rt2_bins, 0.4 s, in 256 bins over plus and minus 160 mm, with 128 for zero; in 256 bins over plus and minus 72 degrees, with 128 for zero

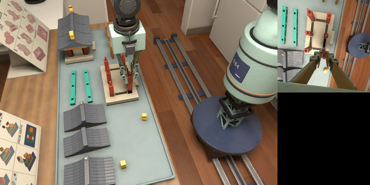R 714 27 127, 0 1 -100, -100 0 0, 19. Camera 820 652 771, -15 -63 -76, -97 23 0

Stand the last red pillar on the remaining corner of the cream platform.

0 128 127 118 128 128 128 239
